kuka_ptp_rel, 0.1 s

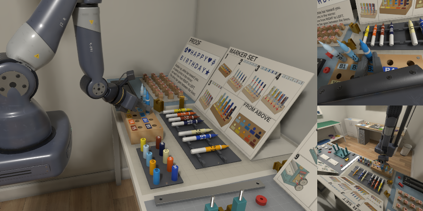R joints -18 45 134 -1 -57 0, 442 126 79, 80 27 -53, 31 -95 -1, 14. Torso joints 501. Base. Camera 247 -653 441, 27 87 -41, 96 -29 2

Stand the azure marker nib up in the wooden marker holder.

GRIP(25.7)
